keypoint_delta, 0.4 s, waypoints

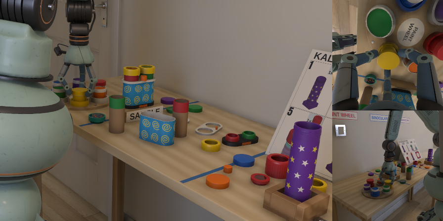R -255 395 1408, 0 100 0, 88 0 48, 52, tips 0 -32 145, 30 17 146, -31 17 146. Base. Camera 451, 2 30 95, 100 -6 0

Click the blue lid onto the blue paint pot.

R509363490479500492523499511t500486501i510506501m491506501 B500500500
